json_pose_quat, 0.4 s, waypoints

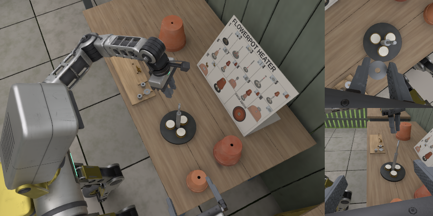R 382 -213 344, 8 93 -35, 97 1 25, 110. L 492 139 259, 18 -21 -96, -76 -65 0, 29. Base. Camera 290 -289 1079, 16 41 -90, 91 -42 -3
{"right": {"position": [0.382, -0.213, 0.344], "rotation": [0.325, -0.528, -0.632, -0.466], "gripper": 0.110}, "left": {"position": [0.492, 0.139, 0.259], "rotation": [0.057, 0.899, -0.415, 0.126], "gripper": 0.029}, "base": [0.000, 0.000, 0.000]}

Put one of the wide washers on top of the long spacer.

{"left": {"position": [0.508, 0.086, 0.240], "rotation": [0.057, 0.903, -0.405, 0.129], "gripper": 0.019}}
